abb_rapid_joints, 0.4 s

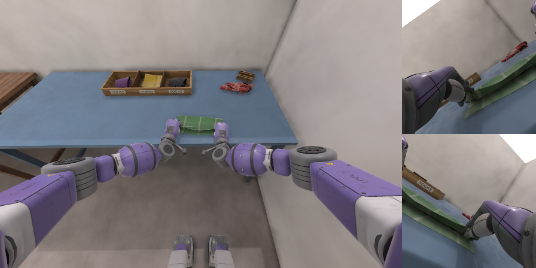R joints 63 22 -102 70 -39 -68 125, 578 -94 23, 68 -6 -73, 73 -7 68, 0, tips 13 43 125, 21 51 126, 3 49 127, -12 47 122. L joints 57 28 -88 68 -56 -48 128, 598 123 23, 68 -6 -73, -73 6 -68, 0, tips 15 -47 124, 28 -50 126, 3 -49 125, -13 -47 122. Torso joints 497. Base. Head 0 54. Camera 121 0 601, 59 0 -81, 0 -100 0
T_ROB_R: MoveAbsJ [63.5,21.7,-102.1,70.2,-38.6,-67.9,125.4], vmax, fine, tool0;
T_ROB_R: g_MoveTo 0.0;
T_ROB_R: Set_thumb [13.2,42.6,125.5];
T_ROB_R: Set_index [20.5,50.7,125.7];
T_ROB_R: Set_middle [2.7,49.3,126.8];
T_ROB_R: Set_ring [-12.5,46.9,121.8];
T_ROB_L: MoveAbsJ [57.2,28.3,-87.5,67.6,-56.2,-47.6,127.8], vmax, fine, tool0;
T_ROB_L: g_MoveTo 0.0;
T_ROB_L: Set_thumb [14.6,-47.0,124.5];
T_ROB_L: Set_index [28.1,-50.3,125.7];
T_ROB_L: Set_middle [2.9,-48.7,125.3];
T_ROB_L: Set_ring [-12.9,-46.7,122.0];
Set_torso [497.4];
Set_base [0.0,0.0,0.0];
Set_head [0.0,54.0];

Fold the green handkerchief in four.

T_ROB_R: MoveAbsJ [63.6,22.2,-101.9,71.6,-38.4,-68.5,124.6], vmax, fine, tool0;
T_ROB_R: Set_thumb [15.1,37.9,124.6];
T_ROB_R: Set_index [21.5,55.3,125.6];
T_ROB_R: Set_middle [3.6,55.8,125.5];
T_ROB_R: Set_ring [-12.5,55.6,121.7];
T_ROB_L: MoveAbsJ [57.2,29.2,-87.3,69.2,-55.5,-47.9,126.7], vmax, fine, tool0;
T_ROB_L: Set_thumb [15.5,-38.0,124.8];
T_ROB_L: Set_index [21.4,-54.6,125.3];
T_ROB_L: Set_middle [3.7,-54.9,125.1];
T_ROB_L: Set_ring [-12.9,-55.4,121.9];
Set_base [-0.1,0.0,0.0];
Set_head [-0.1,54.0];
